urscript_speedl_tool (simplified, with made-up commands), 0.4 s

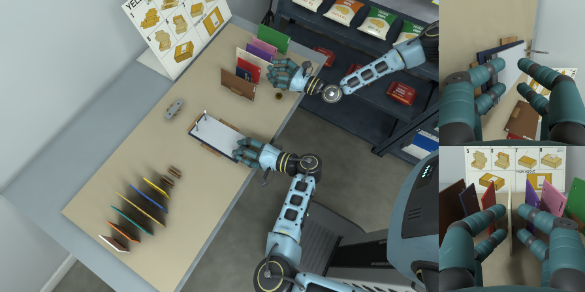R 184 753 637, -83 9 55, 55 1 83, 13, tips 19 -14 130, 19 15 131, -19 14 131, -19 -15 131. L 60 775 331, -83 37 42, -33 -93 17, 14, tips 19 14 131, 19 -16 131, -19 -16 131, -19 15 131. Base. Camera 1674, -1 91 41, 100 1 0

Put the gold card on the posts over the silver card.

right: speedl(in_tool([0.000, 0.000, 0.000, 0.00, 0.00, 0.00]), a=5)
right: rq_move(226)
right: set_thumb([0.000, 0.000, 0.000])
right: set_index([0.000, 0.000, 0.000])
right: set_middle([0.000, 0.000, 0.000])
right: set_ring([0.000, 0.000, 0.000])
left: speedl(in_tool([0.119, 0.051, -0.041, -0.02, 0.13, 0.53]), a=5)
left: rq_move(226)
left: set_thumb([0.000, 0.000, 0.000])
left: set_index([0.000, 0.000, 0.000])
left: set_middle([0.000, 0.002, 0.000])
left: set_ring([0.000, 0.000, 0.000])
set_base([0.000, 0.000, 0.000])
